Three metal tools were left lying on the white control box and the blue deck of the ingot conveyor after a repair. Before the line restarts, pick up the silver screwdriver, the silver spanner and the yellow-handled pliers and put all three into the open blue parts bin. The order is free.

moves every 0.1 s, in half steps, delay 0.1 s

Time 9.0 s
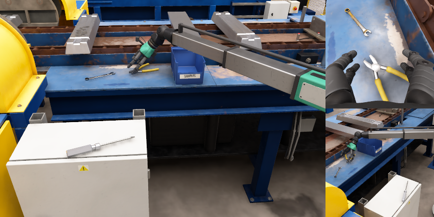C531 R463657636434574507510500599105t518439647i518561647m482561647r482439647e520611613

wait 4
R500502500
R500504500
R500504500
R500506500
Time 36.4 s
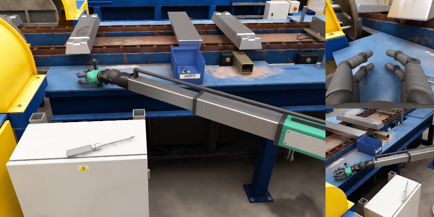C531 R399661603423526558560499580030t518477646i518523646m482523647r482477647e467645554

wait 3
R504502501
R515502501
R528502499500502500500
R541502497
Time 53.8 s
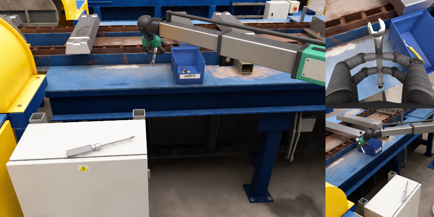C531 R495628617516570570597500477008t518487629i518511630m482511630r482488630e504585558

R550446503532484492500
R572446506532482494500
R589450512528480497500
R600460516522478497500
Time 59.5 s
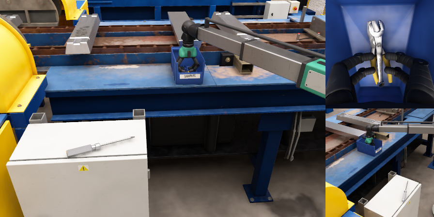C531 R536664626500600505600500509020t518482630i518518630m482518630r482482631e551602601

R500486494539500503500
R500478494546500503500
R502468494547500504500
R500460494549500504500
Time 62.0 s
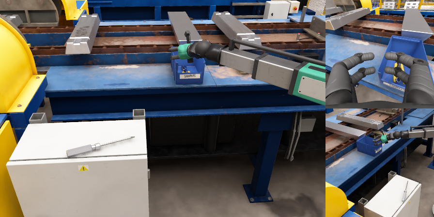C531 R521626597460538584590500543023t518480632i518519632m482519632r482481632e564602528

Rt500460516i500543516m500543516r500457516
Rt500454509i500547509m500547509r500453509
hold
Rt500483498i500515498m500516498r500484498
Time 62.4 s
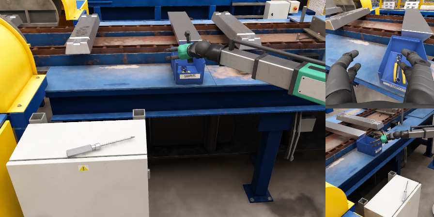C531 R521626597460538584590500543121t518432648i518569648m482569648r482431648e564602528

hold
Ri500502499m500501499
Rt500505500i500497500m500496500r500503500
R496500494500498500500t500513500i500489500m500488500r500511500
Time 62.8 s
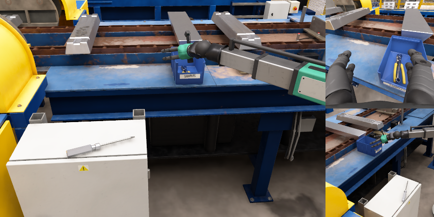C531 R521626597460538584590500543126t518427647i518573647m482573647r482427647e564602528

R491502484500494500500t500512500i500488500m500489500r500511500
R478502460498488499500t500509499i500490499m500490499r500510499
R465502437498480499500t500506499i500490499m500490499r500510499
R454504418498474499500t500505500i500489500m500489500r500510500
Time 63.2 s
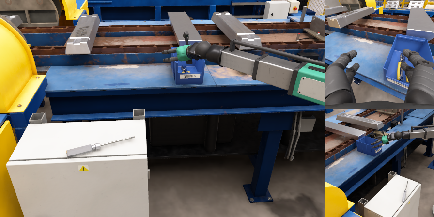C531 R516626588453539579586500551100t518442646i518558647m482558647r482442647e564602523

R447504408498470499500t500505500i500488500m500488500r500511500
R445504403498468499500t500506500i500488500m500488500r500512500
R443504402499468497500t500507500i500488500m500488500r500511500
R445504403499468497500t500508500i500488500m500488500r500512500
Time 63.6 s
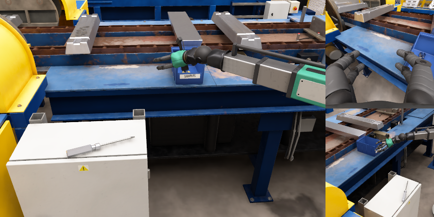C531 R504627566436540566572500569078t518449646i518543647m482544647r482456647e563602510

R445504403498468499500t500509500i500488500m500488500r500512500
R445504403496468499500t500509500i500488500m500488500r500512500
R443506402498468499500t500509500i500489500m500489500r500512500
R443504402499466497500t500512500i500495500m500495500r500505500
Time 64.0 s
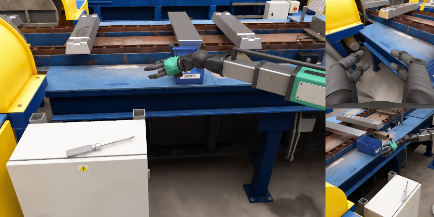C531 R491628544423541549553500585053t518460647i518529647m482530647r482470647e559602500

R445504403499466497500t500512500i500496500m500495500r500505500
R445504403498468499500t500511500
R443504402498468499500t500502500i500493499m500493499r500508499
R443506402499468497500t500502500i500499500m500499500r500502500
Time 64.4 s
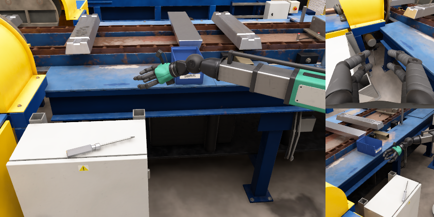C531 R478629521414543528531500595036t518473647i518525647m482524647r482475647e553602491

R445504403499468497500t500503499i500497499m500497499r500504499
R445504403499468497500t500503500i500502500m500502500r500498500
R445504403499468497500
R444504404499466497500
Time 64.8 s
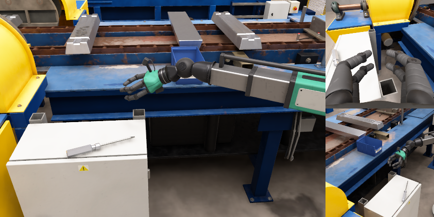C531 R466630498411545507508500600033t518475646i518524646m482524646r482476646e544602483

R445502403499466497500
R445502403499468497500
R445502403501468498500
R443504402501468498500
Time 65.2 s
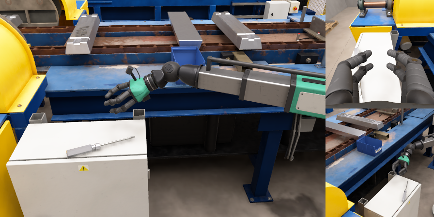C531 R454631475412546485483500599034t518475647i518525646m482524646r482475646e531602476

R446504405499470497500
R453502416499472497500
R459502429500476500500
R473500455500484500500
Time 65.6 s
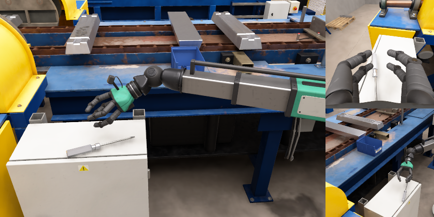C531 R443631456418547467463500593034t518475647i518525646m482524646r482475646e517602469

R487500476500492500500
R496500492
hold
hold
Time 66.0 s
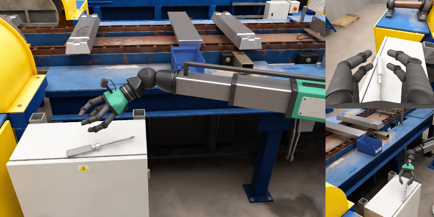C531 R442632452419547464459500591034t518475647i518525646m482524646r482475646e515602467

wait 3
R500510500e499510502
R500526500e499526502
R500542500e497538501
R500552500e497544501
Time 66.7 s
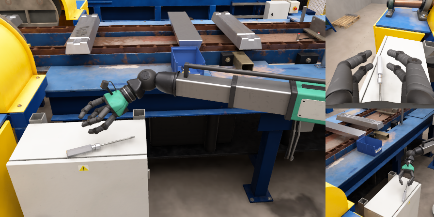C531 R442635452419547464460500591034t518475647i518525646m482524646r482475646e515608467

R500554500e496544501
R500550500e497542501
R500540500e501542503
R500524500e501528503
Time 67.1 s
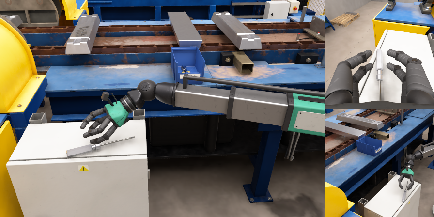C531 R442646452420548465459500591034t518475647i518525646m482524646r482475646e515618467

hold
hold
R500498500
hold
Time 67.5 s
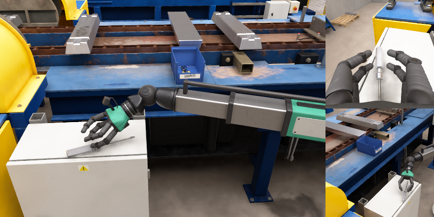C531 R442648452419547464460500591034t518475647i518525646m482524646r482475646e515619467

hold
R500502500501500498500
R502506501501498496500
R503508499502498494500
R503510499502500494500
R503510499502500494500
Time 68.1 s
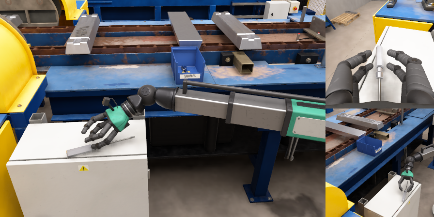C531 R442649452421550464459500591034t518475647i518525646m482524646r482475646e515619467

R504510499502500494500
R504510501502500494500
R501508498502498494500
R498510499504498495500
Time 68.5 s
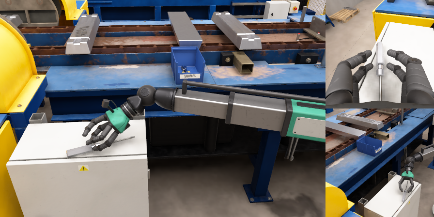C531 R443652452423553465459501591034t518475647i518525646m482524646r482475646e514619467

R500510500504500495500
R500508500502500494500
R498508499502500494500
R498508499502500494500
